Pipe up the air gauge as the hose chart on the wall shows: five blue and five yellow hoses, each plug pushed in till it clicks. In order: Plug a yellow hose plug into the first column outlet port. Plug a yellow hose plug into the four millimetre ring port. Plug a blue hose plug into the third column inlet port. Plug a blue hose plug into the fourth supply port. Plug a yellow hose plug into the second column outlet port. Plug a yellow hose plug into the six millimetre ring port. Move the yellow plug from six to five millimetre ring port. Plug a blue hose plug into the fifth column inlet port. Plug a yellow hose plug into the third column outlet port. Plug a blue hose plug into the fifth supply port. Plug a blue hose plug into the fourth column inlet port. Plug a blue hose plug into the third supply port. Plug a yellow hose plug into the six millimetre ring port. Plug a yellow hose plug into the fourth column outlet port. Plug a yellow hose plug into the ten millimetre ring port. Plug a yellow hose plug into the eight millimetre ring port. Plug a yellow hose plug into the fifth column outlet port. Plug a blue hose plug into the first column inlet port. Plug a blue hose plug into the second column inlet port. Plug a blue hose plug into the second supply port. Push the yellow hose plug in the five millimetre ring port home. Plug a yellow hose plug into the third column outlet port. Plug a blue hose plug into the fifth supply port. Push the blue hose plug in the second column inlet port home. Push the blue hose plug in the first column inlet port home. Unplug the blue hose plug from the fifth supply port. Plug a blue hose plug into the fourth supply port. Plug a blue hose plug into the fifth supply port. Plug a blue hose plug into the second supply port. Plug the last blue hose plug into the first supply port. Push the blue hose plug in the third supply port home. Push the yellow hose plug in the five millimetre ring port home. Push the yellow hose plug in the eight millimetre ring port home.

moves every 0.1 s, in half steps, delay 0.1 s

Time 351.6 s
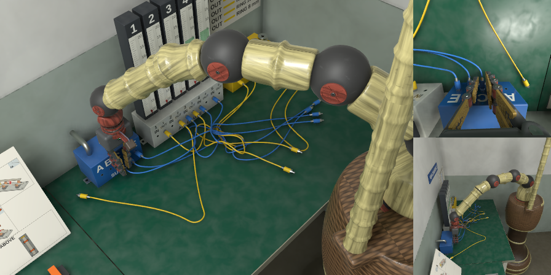C548 R419781484498600503428500431018e502653447

hold
hold
hold
hold
hold
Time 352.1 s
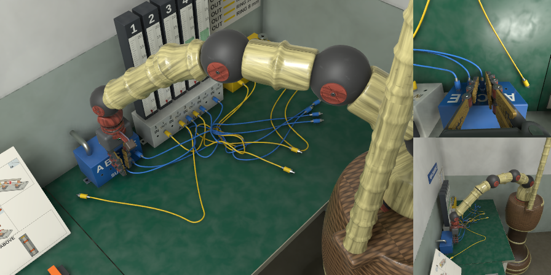C548 R419781484498600503428500431018e502653447

hold
hold
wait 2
R504472497
R509448493500500500514
R520430481
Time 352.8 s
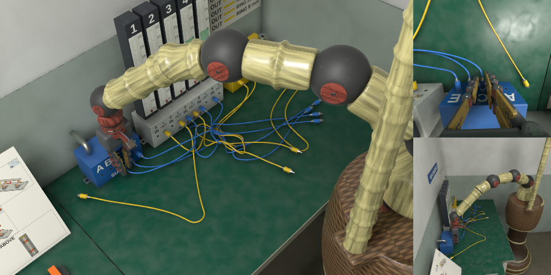C548 R419780483498600503428500431018e503652446

R535436465
R553448444
R568468426500500502500
R572482423
R567488430
